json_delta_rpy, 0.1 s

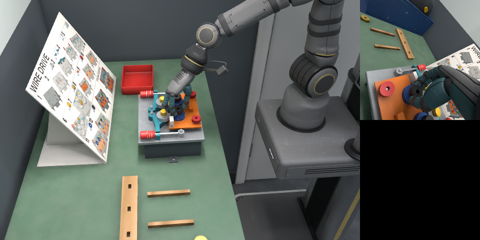R 446 43 939, -1 -2 -100, 88 48 -2, 21, tips 13 24 104, 21 57 106, 5 57 105. Base. Camera 507 832 1583, -6 -75 -66, -100 8 0

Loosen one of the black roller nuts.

{"arm": {"position": {"x": 0.1, "y": -0.4, "z": 0.0}, "rotation": {"roll": -0.2, "pitch": 0.0, "yaw": 12.3}, "grip": 0.08}}
